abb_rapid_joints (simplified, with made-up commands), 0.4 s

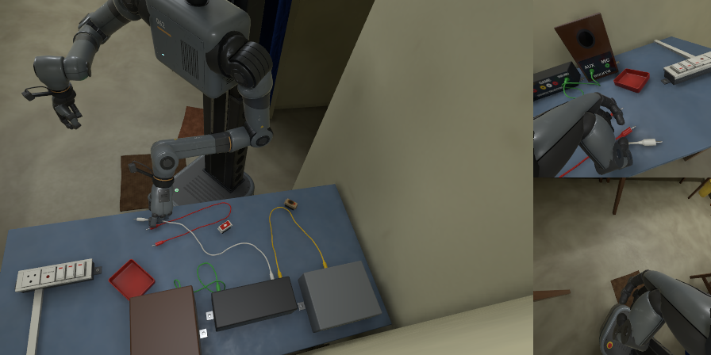R joints 12 49 -27 132 50 -110 148, 439 -192 169, 7 56 -83, -6 -82 -56, 6, tips 17 30 108, 25 62 109, 6 44 75, -13 40 67. L joints -14 11 -30 115 -26 -80 95, 457 181 58, 21 -28 -94, -52 -85 13, 11, tips 17 -27 108, 26 -66 109, 6 -44 75, -13 -40 67. Torso joints 723. Base. Camera 659 653 1049, -50 -24 -83, -62 77 15
T_ROB_R: MoveAbsJ [12.1,49.0,-27.4,132.4,49.8,-109.7,148.5], v10, fine, tool0;
T_ROB_R: g_MoveTo 6.1;
T_ROB_R: Set_thumb [17.3,30.4,107.5];
T_ROB_R: Set_index [25.3,62.3,109.0];
T_ROB_R: Set_middle [5.6,43.8,74.9];
T_ROB_R: Set_ring [-13.1,40.3,66.6];
T_ROB_L: MoveAbsJ [-13.7,10.8,-29.7,114.7,-26.0,-79.8,94.5], v10, fine, tool0;
T_ROB_L: g_MoveTo 10.8;
T_ROB_L: Set_thumb [17.4,-27.4,107.9];
T_ROB_L: Set_index [25.7,-65.7,108.7];
T_ROB_L: Set_middle [5.6,-43.6,75.2];
T_ROB_L: Set_ring [-13.1,-40.5,66.9];
Set_torso [723.1];
Set_base [0.0,0.0,0.0];

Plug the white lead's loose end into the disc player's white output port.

T_ROB_R: g_MoveTo 6.0;
T_ROB_R: Set_thumb [17.5,30.2,107.5];
T_ROB_R: Set_index [25.3,62.5,109.1];
T_ROB_R: Set_middle [5.6,43.3,75.1];
T_ROB_R: Set_ring [-13.3,40.4,66.2];
T_ROB_L: MoveAbsJ [-8.7,12.6,-33.9,105.3,-25.3,-76.7,102.7], v150, fine, tool0;
T_ROB_L: g_MoveTo 11.0;
T_ROB_L: Set_thumb [17.4,-26.4,107.7];
T_ROB_L: Set_index [25.4,-65.9,108.7];
T_ROB_L: Set_middle [5.6,-43.7,75.3];
T_ROB_L: Set_ring [-13.1,-40.5,67.1];
Set_base [-0.1,0.0,0.0];
